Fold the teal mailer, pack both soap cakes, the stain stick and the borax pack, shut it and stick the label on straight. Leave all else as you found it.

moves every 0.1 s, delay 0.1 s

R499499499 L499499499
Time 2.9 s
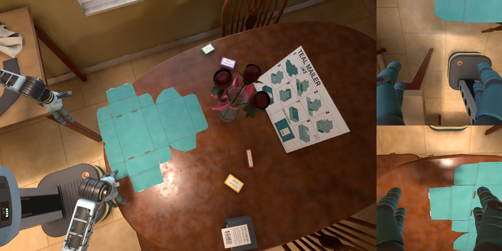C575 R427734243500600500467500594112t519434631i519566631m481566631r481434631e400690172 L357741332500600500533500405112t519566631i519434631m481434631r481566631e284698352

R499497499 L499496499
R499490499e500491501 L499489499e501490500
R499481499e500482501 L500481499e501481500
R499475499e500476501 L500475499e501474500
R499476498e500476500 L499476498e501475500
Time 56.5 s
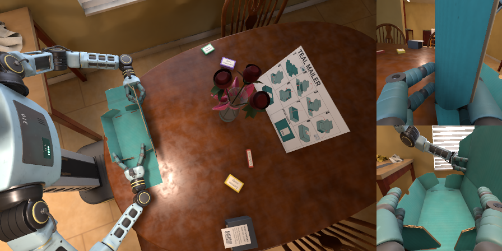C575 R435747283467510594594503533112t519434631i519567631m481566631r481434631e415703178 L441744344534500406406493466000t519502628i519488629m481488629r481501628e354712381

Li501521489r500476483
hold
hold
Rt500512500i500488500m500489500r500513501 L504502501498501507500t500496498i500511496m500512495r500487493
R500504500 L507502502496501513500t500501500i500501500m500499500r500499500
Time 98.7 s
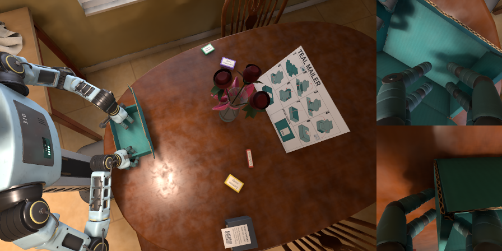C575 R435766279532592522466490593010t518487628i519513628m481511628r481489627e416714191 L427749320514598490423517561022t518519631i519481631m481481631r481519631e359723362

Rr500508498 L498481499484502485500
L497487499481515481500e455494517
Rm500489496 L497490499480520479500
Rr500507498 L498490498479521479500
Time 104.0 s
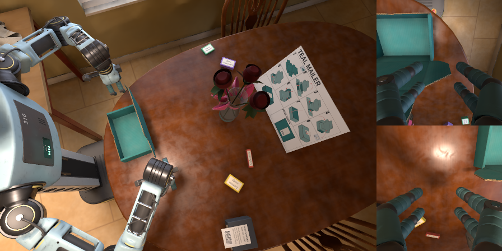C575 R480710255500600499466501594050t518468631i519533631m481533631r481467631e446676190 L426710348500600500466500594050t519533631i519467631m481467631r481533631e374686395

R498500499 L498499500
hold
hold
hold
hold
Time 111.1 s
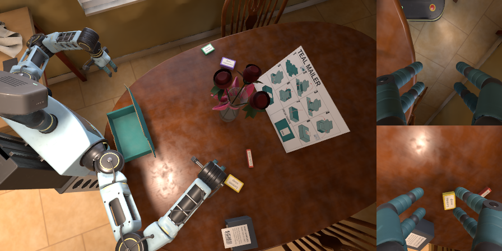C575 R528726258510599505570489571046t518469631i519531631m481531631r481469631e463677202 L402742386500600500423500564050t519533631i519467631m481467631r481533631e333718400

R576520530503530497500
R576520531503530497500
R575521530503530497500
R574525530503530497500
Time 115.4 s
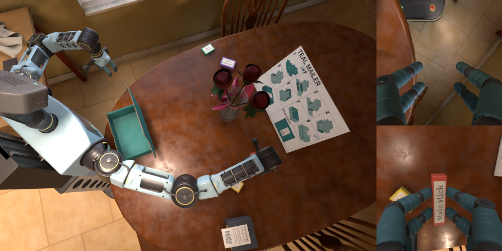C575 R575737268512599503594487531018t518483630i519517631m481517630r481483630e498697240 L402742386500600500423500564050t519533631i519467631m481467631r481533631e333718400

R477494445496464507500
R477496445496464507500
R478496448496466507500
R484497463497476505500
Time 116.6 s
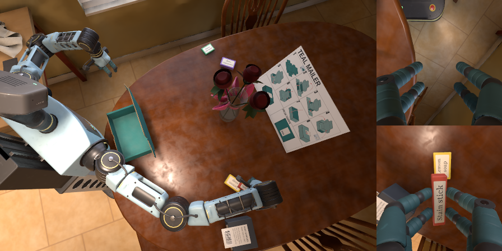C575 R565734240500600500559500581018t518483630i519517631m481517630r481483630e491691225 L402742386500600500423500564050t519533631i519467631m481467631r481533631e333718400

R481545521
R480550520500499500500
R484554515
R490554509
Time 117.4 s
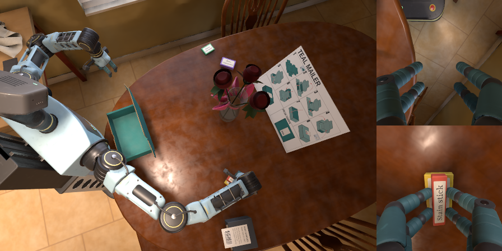C575 R558762248500600500558501581018t518483630i519517631m481517630r481483630e488691221 L402742386500600500423500564050t519533631i519467631m481467631r481533631e333718400

hold
hold
hold
Rt500503499i500494498m500494498r500506498
Rt500501500i500501500m500499500r500501500
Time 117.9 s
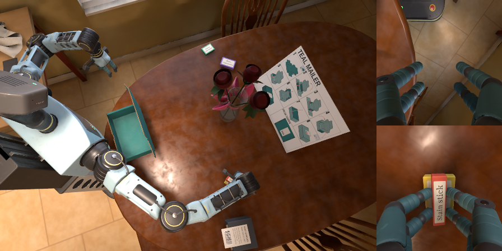C575 R558765248500600500558500581018t518483630i519517631m481517630r481483630e488692221 L402742386500600500423500564050t519533631i519467631m481467631r481533631e333718400

Rt500498500i500502500m500502500r500498500
Rt500496500i500504500m500504500r500496500
Rt500489500i500511500m500511500r500489500
Rt500477500i500523500m500523500r500477500
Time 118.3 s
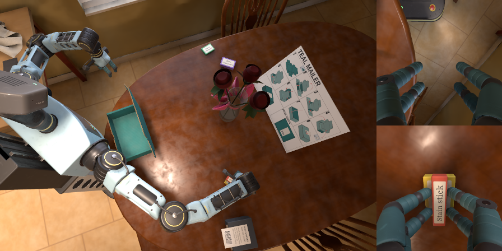C575 R558764248500600500558500581024t518480630i519520631m481519631r481480630e488692221 L402742386500600500423500564050t519533631i519467631m481467631r481533631e333718400

Rt500479500i500521500m500522500
Rt500486500m500516500r500485500
Ri500507500
hold
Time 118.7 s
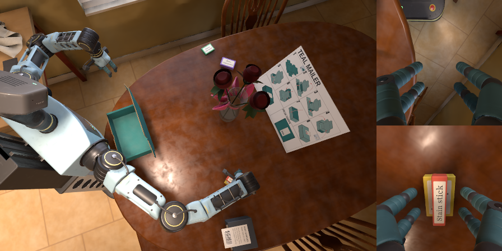C575 R558764248500600500558500581066t518458631i519541631m481541631r481459631e488692221 L402742386500600500423500564050t519533631i519467631m481467631r481533631e333718400

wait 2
R499503500
R499511500
R498514500
hold
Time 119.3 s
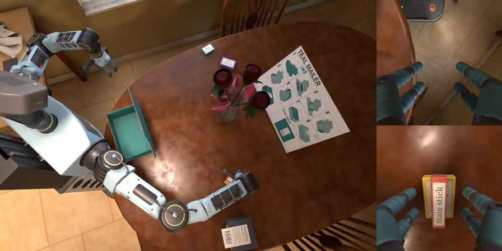C575 R558767248500600500558500581069t518458631i519542631m481543631r481458631e488692221 L401742386500600500423500564050t519533631i519467631m481467631r481533631e333718400

R499504500
R499500500
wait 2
R499500500t500512500i500488500m500488500r500512500
R499501500t500513500
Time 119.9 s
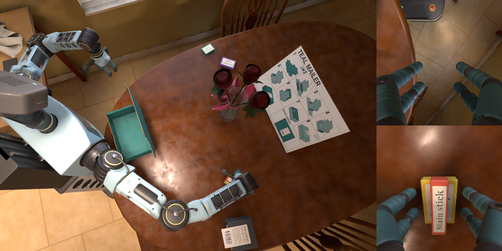C575 R558769248500600500558500581069t518458631i519542631m481543631r481458631e489693222 L402742386500600500423500564050t519533631i519467631m481467631r481533631e333718400

Rt500512500i500488500m500488500r500512500
R499501500t500502500i500497500m500497500r500503500
Rt500503499i500494499m500494499r500505499
R499500500500499500500t500507499i500488498m500489498r500510498
Rt500508499i500487498m500488498r500512498
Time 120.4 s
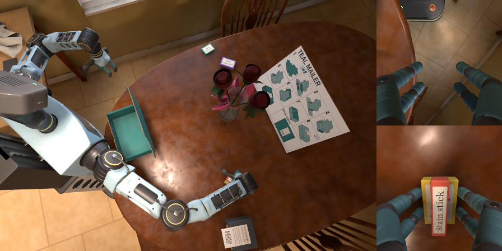C575 R558769248500600500558500581049t518468631i519533631m481533631r481468631e489693222 L401742386500600500423500564050t519533631i519467631m481467631r481533631e333718400

Ri500488498
hold
R499497500
R499491500
R499481500
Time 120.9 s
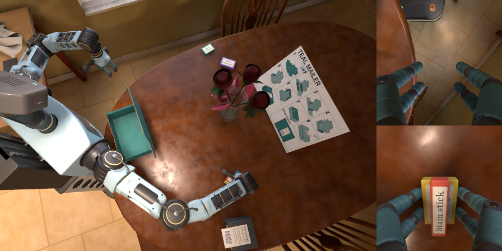C575 R558769248500600500557500582047t518469631i519532631m481532631r481469631e489693222 L402742386500600500423500564050t519533631i519467631m481467631r481533631e333718400

R498465500
R498450500
R497442501
R495439503500498500500
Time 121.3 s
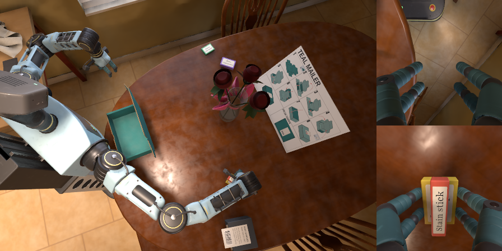C575 R558758248500600500557500582047t518469631i519532631m481532631r481469631e488690220 L402742386500600500423500564050t519533631i519467631m481467631r481533631e333718400

R489443509500493500500e496495494
R481448517500487500500e494496493
R473459525500481500500
R466471532500476500500
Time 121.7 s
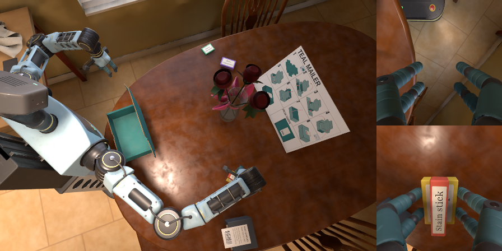C575 R554739252500600500550500587047t518469631i519532631m481532631r481469631e486688218 L402742386500600500423500564050t519533631i519467631m481467631r481533631e333718400

R463481535500473500500
R461488537500472501500
R461491538500472501500
R460493538500472501500
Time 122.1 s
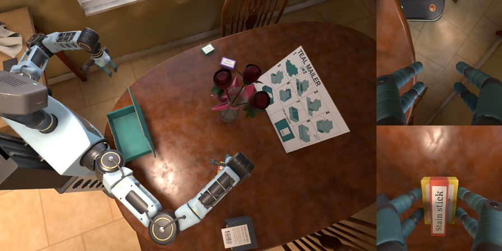C575 R543733263501600499522500598047t518469631i519532631m481532631r481469631e483686215 L402742386500600500423500564050t519533631i519467631m481467631r481533631e333718400

R461493538501472501500
R460493538501471501500
R460493538500471501500
R461492538500471501500
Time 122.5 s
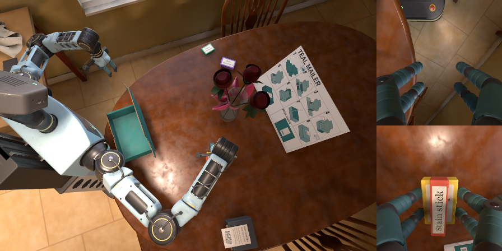C575 R530731276501600500490500599047t518469631i519532631m481532631r481469631e483686215 L402742386500600500423500564050t519533631i519467631m481467631r481533631e333718400

R461492538500472501500
R461492538501472501500
R461492538501472501500
R461492537501472501500
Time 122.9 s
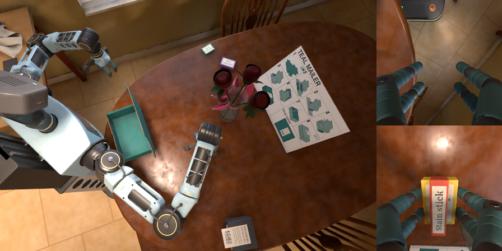C575 R518728288501600499459501591047t518469631i519532631m481532631r481469631e486688219 L402742386500600500423500564050t519533631i519467631m481467631r481533631e333718400

R461493537500472500500
R462493536500473500500
R467494531500476500500
R474494524500482501500
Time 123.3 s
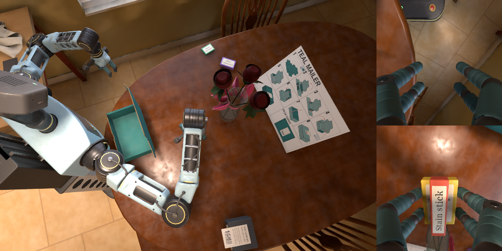C575 R505726301501600499432501573047t518469631i519532631m481532631r481469631e492692227 L402742386500600500423500564050t519533631i519467631m481467631r481533631e333718400

R484496515501489501500
hold
hold
hold
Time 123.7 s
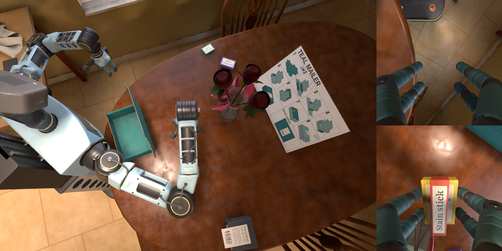C575 R500725306500600500423500564047t518469631i519532631m481532631r481469631e495695234 L401742386500600500423500564050t519533631i519467631m481467631r481533631e333718400

R499499499500500500500
hold
R498498499 L499498500
R498494500e501494501 L499495499e501496500
R499489500e501488501 L499489499e501490500
R499482500e500481501 L499482499e501483500
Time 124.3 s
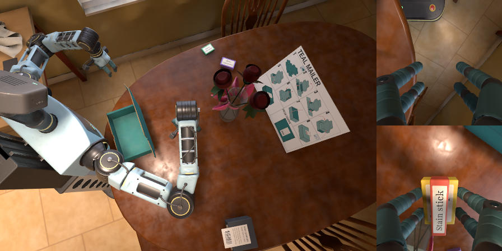C575 R500724306500600500423500564047t518469631i519532631m481532631r481469631e495695234 L401741386500600500423500564050t519533631i519467631m481467631r481533631e333718400

R499476499e501478501 L499476500e501477500
R499469499e501475502 L499470500e502473501
R499467499e501474503 L499468500e502472501
R499469500e501474503 L499470499e502473501
